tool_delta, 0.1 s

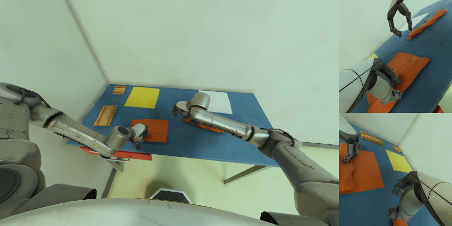R 63 581 452, 0 100 1, -67 -1 74, 40, tips 14 23 134, 25 79 135, 7 79 136, -11 79 131. L -154 636 332, 3 100 4, -39 5 -92, 14, tips 16 -35 134, 25 -65 135, 6 -66 135, -11 -67 131. Base. Head 6 50. Camera 796, 0 77 64, 100 0 0

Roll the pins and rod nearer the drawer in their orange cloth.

R500500500500500500501t500501500i500499500m500499500r500500500 L497492501500500500501t500500500i501498501m500500499r500500500 E500500
